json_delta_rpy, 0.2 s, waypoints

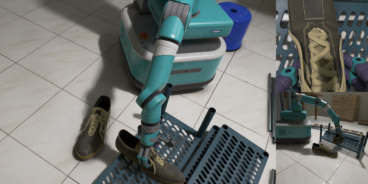R 575 -254 115, 34 3 -94, 63 -75 21, 46, tips 0 -33 122, 10 29 122, -10 27 122. Camera 941 -470 881, -64 24 -73, 24 96 10

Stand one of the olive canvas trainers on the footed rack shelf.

{"arm": {"position": {"x": -0.1, "y": 0.1, "z": 2.1}, "grip": 0.68, "thumb": {"thumb_x": 0.0, "thumb_y": -15.0, "thumb_z": -0.5}, "index": {"index_x": 0.0, "index_y": 17.0, "index_z": 0.0}, "middle": {"middle_x": 0.0, "middle_y": 19.5, "middle_z": 0.0}}}
